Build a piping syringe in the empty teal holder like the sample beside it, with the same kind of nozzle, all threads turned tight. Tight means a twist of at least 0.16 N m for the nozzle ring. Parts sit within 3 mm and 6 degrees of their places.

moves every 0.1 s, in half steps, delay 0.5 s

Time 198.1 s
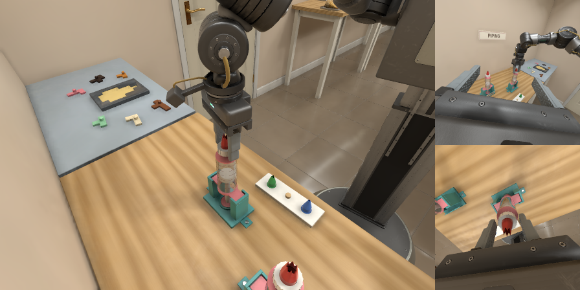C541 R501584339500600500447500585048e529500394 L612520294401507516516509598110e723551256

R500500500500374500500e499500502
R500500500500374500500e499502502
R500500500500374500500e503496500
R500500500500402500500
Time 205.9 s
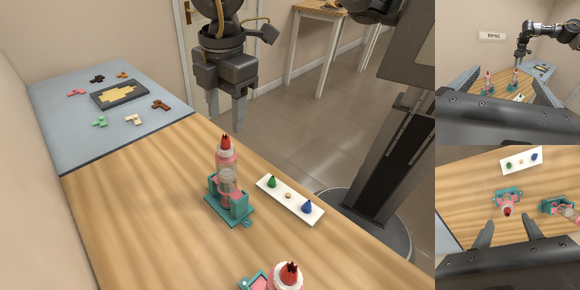C541 R501566340500600500563500422058e535492393 L612520294401507516516509598110e723551256

hold
hold
hold
hold
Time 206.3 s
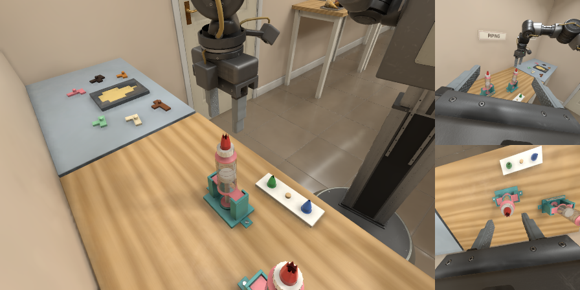C541 R501566340500600500563500422058e535492393 L612520294401507516516509598110e723551256

done
